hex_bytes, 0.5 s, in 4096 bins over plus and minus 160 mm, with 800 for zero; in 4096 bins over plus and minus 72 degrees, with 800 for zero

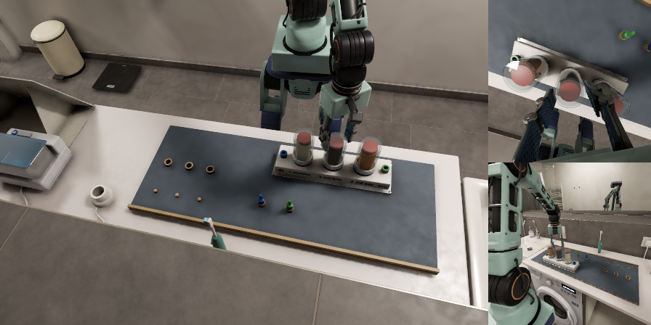R 174 750 596, 0 100 -1, -93 0 -36, 56. Base. Camera 914, -8 81 58, 100 9 0

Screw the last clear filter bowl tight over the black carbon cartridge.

8008028038027FE80085B800800800
